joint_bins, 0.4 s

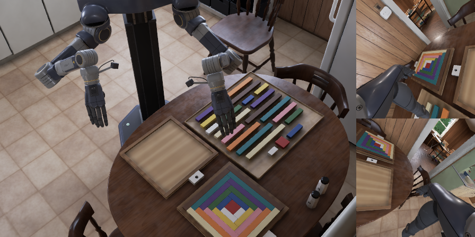R joints 55 75 -58 111 58 -98 39, 490 -239 263, 0 0 -100, 100 0 0, 96, tips 15 -12 123, 21 106 124, 4 106 125, -13 107 122, -28 104 102. L joints 28 69 -46 80 30 -88 15, 649 222 251, 12 16 -98, -99 10 -10, 96, tips 15 12 123, 21 -106 124, 4 -106 125, -13 -107 122, -28 -104 102. Torso joints 514. Base. Camera 1575 -97 1434, -64 10 -76, 21 98 -5

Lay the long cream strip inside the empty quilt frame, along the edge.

128 128 128 128 128 128 128 255 128 128 128 128 128 128 128 128 128 128 128 128 128 128 128 178 137 78 105 155 162 175 255 128 128 128 128 128 128 128 128 128 128 128 128 128 128 128 128 128 128 128
